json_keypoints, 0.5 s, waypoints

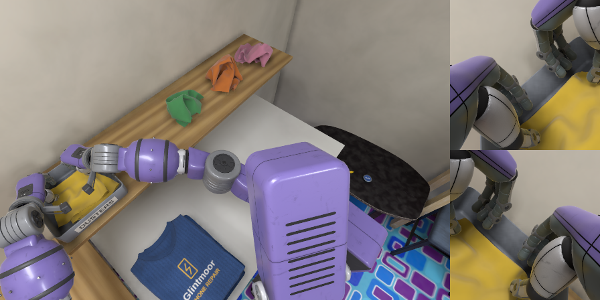R 735 132 1170, 34 11 -93, 88 29 36, 27, tips 15 26 124, 21 68 125, 4 68 125, -13 67 122. L 734 224 1169, 35 -10 -93, -89 29 -36, 28, tips 15 -25 125, 21 -68 125, 4 -68 126, -12 -67 122. Base. Camera 151 113 1826, 36 -42 -83, -76 -65 0
{"right": {"points": [693.6, 119.1, 1281.5, 714.0, 125.4, 1161.1, 755.8, 139.3, 1178.2], "thumb": [15.1, 25.7, 124.1], "index": [21.0, 68.2, 125.0], "middle": [4.0, 67.6, 125.0], "ring": [-12.9, 67.4, 121.8]}, "left": {"points": [692.0, 236.5, 1280.8, 712.3, 231.1, 1160.3, 754.7, 217.2, 1177.5], "thumb": [14.7, -25.4, 124.6], "index": [21.2, -68.3, 125.5], "middle": [3.7, -68.1, 125.6], "ring": [-12.1, -67.2, 122.0]}, "base": [0.0, 0.0, 0.000]}

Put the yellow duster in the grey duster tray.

{"right": {"points": [693.5, 119.0, 1316.3, 714.3, 125.3, 1196.0, 755.4, 139.0, 1212.9], "thumb": [15.2, 26.1, 124.0], "index": [21.0, 67.9, 124.7], "middle": [4.0, 67.2, 125.1], "ring": [-12.8, 67.1, 121.8]}, "left": {"points": [692.1, 236.6, 1315.6, 713.0, 231.1, 1195.3, 754.2, 217.6, 1212.1], "thumb": [14.9, -26.2, 124.8], "index": [21.3, -67.9, 125.6], "middle": [3.7, -67.5, 125.8], "ring": [-12.1, -67.5, 121.9]}, "base": [-0.1, -0.2, 0.000]}
